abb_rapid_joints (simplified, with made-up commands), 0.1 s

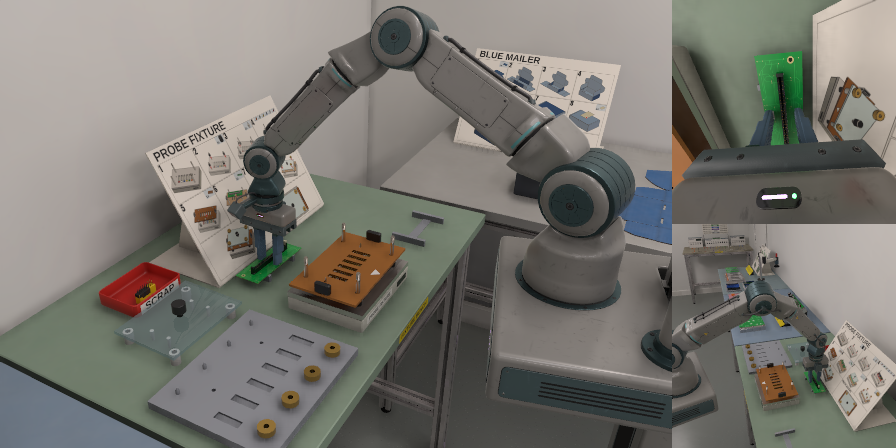R joints 25 56 20 86 -25 42 -69, 631 -121 31, 1 1 -100, 96 -27 1, 30. Torso joints 610. Base. Camera 204 920 725, 23 -84 -48, -97 -26 0
MoveAbsJ [25.4,56.4,20.3,86.2,-25.2,41.5,-69.0], v10, fine, tool0;
g_MoveTo 30.4;
Set_torso [610.3];
Set_base [0.0,0.0,0.0];

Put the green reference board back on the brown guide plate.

MoveAbsJ [25.3,56.4,20.3,86.1,-25.2,41.6,-69.0], v10, fine, tool0;
g_MoveTo 1.6;
